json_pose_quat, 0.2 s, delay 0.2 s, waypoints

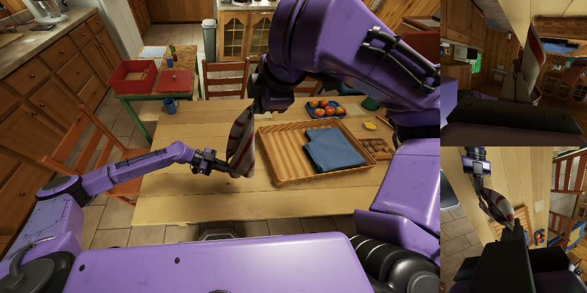R 409 -120 531, 43 0 -91, 91 0 43, 6. L 378 -62 247, -27 -93 -26, 96 -28 -1, 6. Base. Camera 122 -5 782, 57 -4 -82, -6 -100 0
{"right": {"position": [0.409, -0.120, 0.531], "rotation": [0.154, 0.689, 0.691, 0.154], "gripper": 0.006}, "left": {"position": [0.378, -0.062, 0.247], "rotation": [0.365, 0.632, 0.478, -0.488], "gripper": 0.006}, "base": [0.000, 0.000, 0.000]}

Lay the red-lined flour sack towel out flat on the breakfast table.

{"right": {"position": [0.433, -0.122, 0.506], "rotation": [0.151, 0.695, 0.687, 0.150], "gripper": 0.003}, "left": {"position": [0.404, -0.036, 0.252], "rotation": [0.351, 0.657, 0.513, -0.427], "gripper": 0.003}, "base": [0.000, 0.000, -0.001]}
